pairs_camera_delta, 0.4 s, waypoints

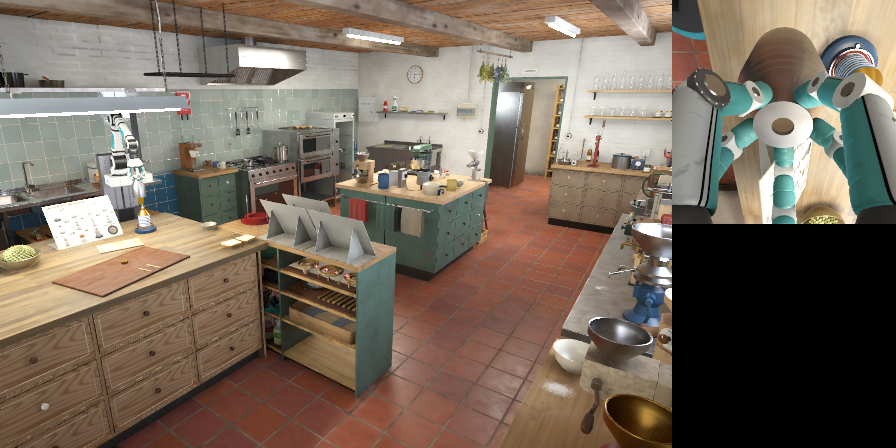R -1475 -338 3201, 1 96 30, -1 30 -96, 39, tips 0 -28 146, 25 -9 146, 16 21 146, -16 21 146, -26 -9 146. Base. Camera 975, 0 -96 -30

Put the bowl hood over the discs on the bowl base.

position x=+73 y=+40 z=-131 rotation rx=-0.1 ry=+0.0 rz=+0.0 grip=-15 thumb thumb_x=+0 thumb_y=+17 thumb_z=-8 index index_x=-21 index_y=+6 index_z=-11 middle middle_x=-12 middle_y=-19 middle_z=-11 ring ring_x=+10 ring_y=-18 ring_z=-10 little little_x=+22 little_y=+5 little_z=-12 | base forward=+0 left=+0 turn_left=+0.0
